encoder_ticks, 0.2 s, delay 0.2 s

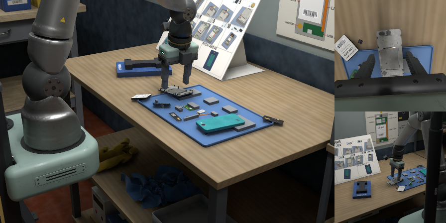R joints 2 12 1 123 10 46 -100, 434 17 42, -1 13 -99, 100 1 -1, 66. Torso joints 381. Camera -277 -1045 531, 49 76 -42, 84 -54 0
2073,2188,2054,3452,2167,2567,913,66,381

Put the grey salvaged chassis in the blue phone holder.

2074,2198,2057,3456,2168,2553,904,66,381
